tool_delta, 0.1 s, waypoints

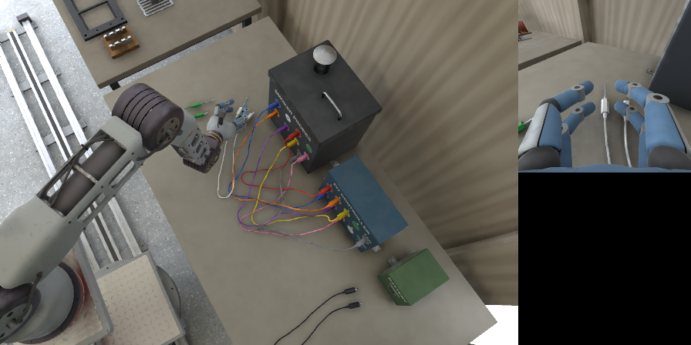R -74 1125 614, 41 35 84, 90 -1 -44, 30, tips 19 -23 147, 18 23 147, -18 23 147, -18 -23 146. Base. Camera 1175, 0 95 32, 100 0 0

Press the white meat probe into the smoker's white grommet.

R489499501500500500490t500505500i500495500m500495500r500504500 B500500500
